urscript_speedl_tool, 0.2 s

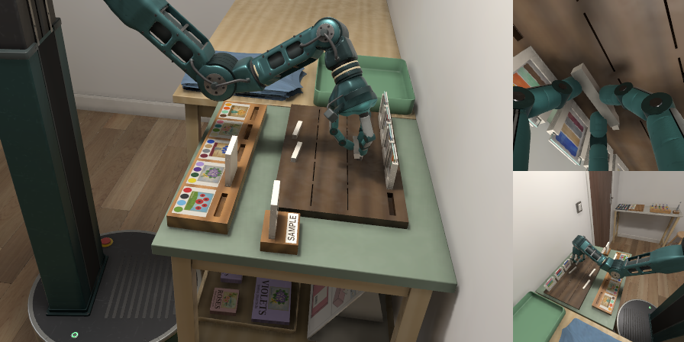R 239 567 955, 20 98 1, -40 7 92, 25, tips 0 -26 153, 9 5 151, -23 13 153. Base. Camera 649, 2 56 83, 100 -3 0

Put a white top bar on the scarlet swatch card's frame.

speedl(in_tool([-0.193, 0.151, -0.030, 0.15, -0.34, 0.07]), a=5)
rq_move(237)
set_thumb([0.000, 0.000, 0.000])
set_index([0.000, 0.000, 0.000])
set_middle([0.000, 0.000, 0.000])
set_base([0.000, 0.000, 0.00])
